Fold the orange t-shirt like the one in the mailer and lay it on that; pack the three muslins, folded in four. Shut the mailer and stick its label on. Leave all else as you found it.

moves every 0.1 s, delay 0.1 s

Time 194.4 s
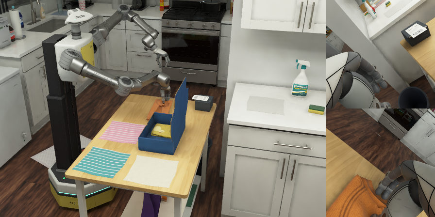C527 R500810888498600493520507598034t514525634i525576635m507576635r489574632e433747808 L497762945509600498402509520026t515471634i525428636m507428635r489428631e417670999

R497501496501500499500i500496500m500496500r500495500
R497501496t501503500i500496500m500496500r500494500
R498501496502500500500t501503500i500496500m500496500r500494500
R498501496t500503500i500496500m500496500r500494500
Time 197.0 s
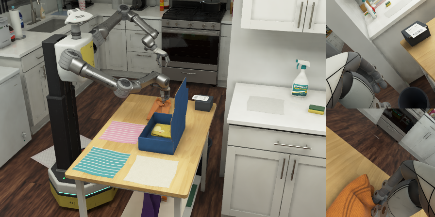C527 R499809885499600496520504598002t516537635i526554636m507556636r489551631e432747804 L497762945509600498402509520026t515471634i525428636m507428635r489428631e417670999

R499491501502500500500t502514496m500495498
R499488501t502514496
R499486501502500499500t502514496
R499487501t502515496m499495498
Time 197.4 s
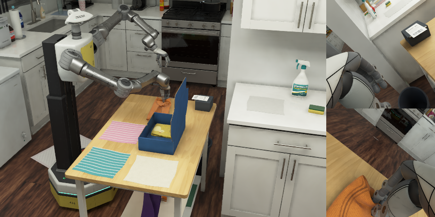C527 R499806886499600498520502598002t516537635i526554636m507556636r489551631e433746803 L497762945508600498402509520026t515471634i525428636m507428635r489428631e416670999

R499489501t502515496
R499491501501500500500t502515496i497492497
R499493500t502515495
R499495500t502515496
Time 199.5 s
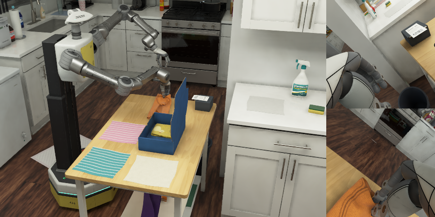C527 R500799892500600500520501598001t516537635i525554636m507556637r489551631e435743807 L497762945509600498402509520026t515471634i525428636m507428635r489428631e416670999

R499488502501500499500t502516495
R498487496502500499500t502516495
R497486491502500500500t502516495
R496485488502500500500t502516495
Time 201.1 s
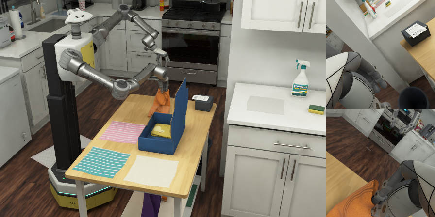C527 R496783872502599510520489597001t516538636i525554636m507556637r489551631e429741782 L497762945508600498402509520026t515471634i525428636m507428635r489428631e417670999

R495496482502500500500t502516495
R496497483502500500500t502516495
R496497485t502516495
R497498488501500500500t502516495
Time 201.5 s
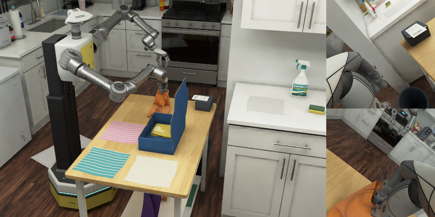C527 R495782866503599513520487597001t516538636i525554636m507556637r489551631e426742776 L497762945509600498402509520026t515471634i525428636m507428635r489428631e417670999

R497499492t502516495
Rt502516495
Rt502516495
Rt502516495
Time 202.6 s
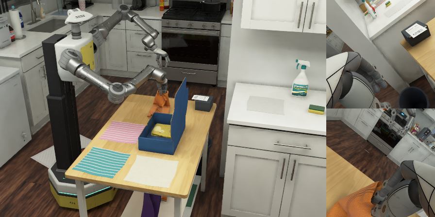C527 R494782863503599514520486597001t516538636i525554636m507556637r489551631e425743773 L497762945508600498402509520026t515471634i525428636m507428635r489428631e417670999

R496502486503500499500t502516495
R496503484503500500500t502516495
R496504483503500500500t502516495
R496505483503500499500t502516495
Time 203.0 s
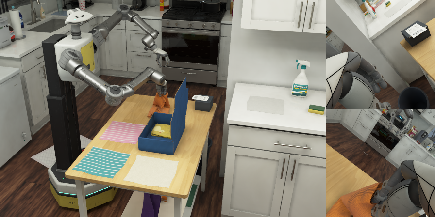C527 R493783857504598518520482596001t516538636i525554636m507556637r489551631e421745768 L497762945509600498402509520026t515471634i525428636m507428635r489428631e417670999

R495505484503500499500t502516495
R496505485503500499500t502516495
R496506485503500500500t502516495
R496507486503500500500t502516495
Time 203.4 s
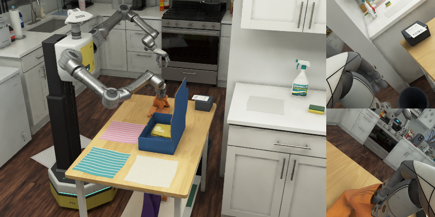C527 R492786851505597522520477595001t516538636i525554636m507556637r489551631e417748764 L497762945509600498402509520026t515471634i525428636m507428635r489428631e417670999

R497507486503500499500t502516495
R497507487503500499500t502516495
R496508488503500500500t502515495
R496509489503500500500t502515495
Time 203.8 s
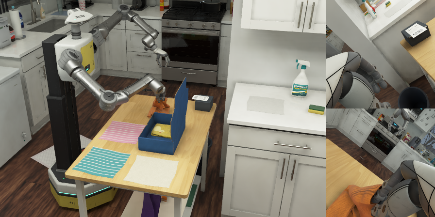C527 R491790845505596526520473594001t516538635i525554636m507556637r489551631e412751761 L497762945509600498402509520026t515471634i525428636m507428635r489428631e417670999

R497510489504500499500t502516496
R497512489503500499500t502516496
R497512489503500500500t502516496
R497513490503500500500t502516495
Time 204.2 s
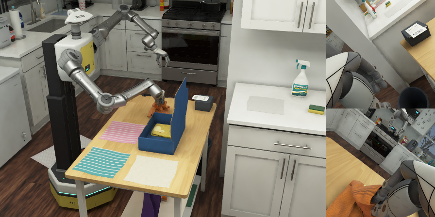C527 R490795841506595531520469593001t516538636i525554636m507556637r489551631e409754760 L497762945509600498402509520026t515471634i525428636m507428635r489428631e417670999

R497513491503500499500t502516495i498491497m499493497
R497514492503500499500t502516495
R498514492503500499500t502516495
R498511494t502516495
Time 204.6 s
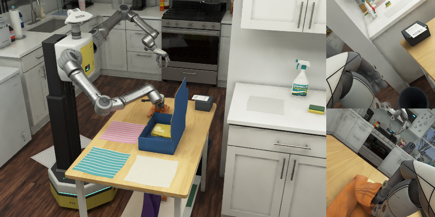C527 R490801838507593536519464591001t516537636i525553635m507556637r489551631e405758760 L497762945509600498402509520026t515471634i525428636m507428635r489428631e417670999

R498508496501500500500t502516495
R498504498501500500500t502516495
Rt502516495
Rt502516495
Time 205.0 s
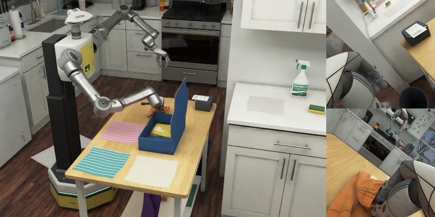C527 R490803837507593536519463591001t516537636i525553635m507556637r489551631e405760760 L497762945509600498402509520026t515471634i525428636m507428635r489428631e417670999

Rt502516495
R499499499t502516495
R499500498499500500500t501512497i499497499m500498498r500504501
R498500496497500500500t500501498i501509501m500508499r500512501
R498501494494500501500t499492499i501518501m500515500r500516500
R497501492492500502500t498490499i500519501m500513499r500519501e507488496
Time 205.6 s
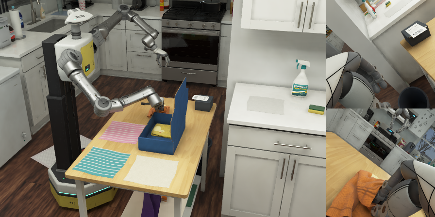C527 R489804836507594532519467592010t516536634i525560637m507564636r489562632e405758759 L497762945509600498402509520026t515471634i525428636m507428635r489428631e417670999

R497500492491500502500i500516499m500511499r500512499
R497500491490500502500i500506499m500505499r500506499
R497500492490500502500i500501499
R498499492489500502500
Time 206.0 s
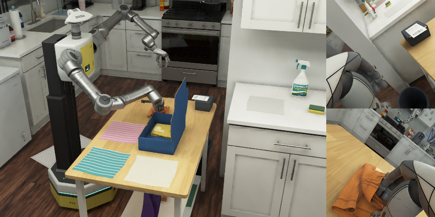C527 R488805832503598519520481596030t515528634i525574636m507574635r489574631e407753757 L497762945509600498402509520026t515471634i525428636m507428635r489428631e417670999

R498498493489500502500
R498499494489500502500
R498499494489500502500
R498498494489500502500
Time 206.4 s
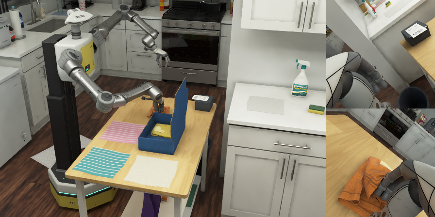C527 R488805828500600502521498598030t515527634i525574636m507574635r489574631e411749757 L497762945509600498402509520026t515471634i525428636m507428635r489428631e417670999

R497498494490500502500
R497498494490500502500
R497499491492500501500
R497498489495500501500
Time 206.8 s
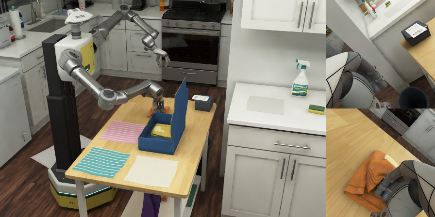C527 R487804825498599489521512597030t515527634i525574636m507574635r489574631e413745758 L497762945509600498402509520026t515471634i525428636m507428635r489428631e417670999

R496499488496499501500
R497498490496499501500
R498497493497500501500
R498496496
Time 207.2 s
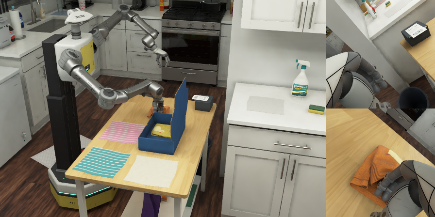C527 R486804821496598483520518596030t515527634i525574636m507574635r489574631e413743756 L497762945509600498402509520026t515471634i525428636m507428635r489428631e417670999

R498495498
R498493499
R499490499
R499489499
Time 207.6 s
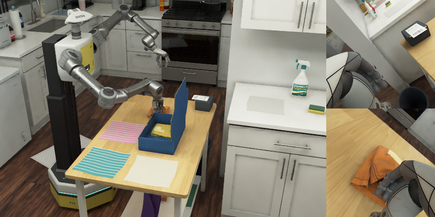C527 R486801820496598483520518596030t515527634i525574636m507574635r489574631e413742756 L497762945509600498402509520026t515471634i525428636m507428635r489428631e417670999

R499488499
R498487498
R499485498
R499485499
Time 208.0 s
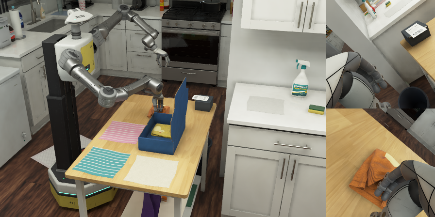C527 R486796820496598483520518596030t515527634i525574636m507574635r489574631e414739754 L497762945508600498402509520026t515471634i525428636m507428635r489428631e417670999

R499487500
R499490499
R499494499
hold
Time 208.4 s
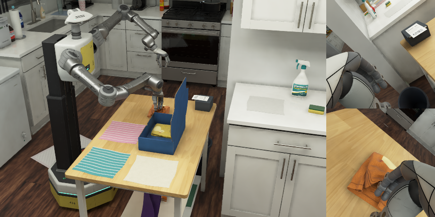C527 R486792820496598483520517596030t515527634i525574636m507574635r489574631e414737754 L497762945509600498402509520026t515471634i525428636m507428635r489428631e417670999

hold
R498498498500503500500
R497496497500507500500
R495494495499510500500
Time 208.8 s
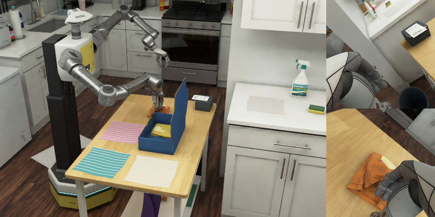C527 R486791820495598483524518595030t515527634i525574636m507574635r489574631e413737753 L497762945508600498402509520026t515471634i525428636m507428635r489428631e417670999

R494492494499513500500
R494491493499515500500
R494491492500516500500
R494491492500517500500e492496490
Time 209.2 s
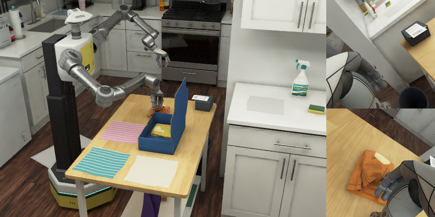C527 R484788817491598483544519588030t515527634i525574636m507574635r489574631e410737749 L497762945509600498402509520026t515471634i525428636m507428635r489428631e417670999

R494491492499517500500
R494490492499517501500
R494491492500516501500
R494491493500515500500
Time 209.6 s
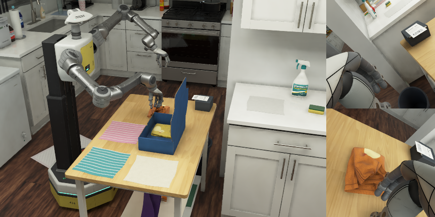C527 R482784814486598485564520574030t515527634i525574636m507574635r489574631e406735745 L497762945509600498402509520026t515471634i525428636m507428635r489428631e417670999

R494492493499514500500
R495493495499512500500
R496495496499508500500
R498497497500504500500
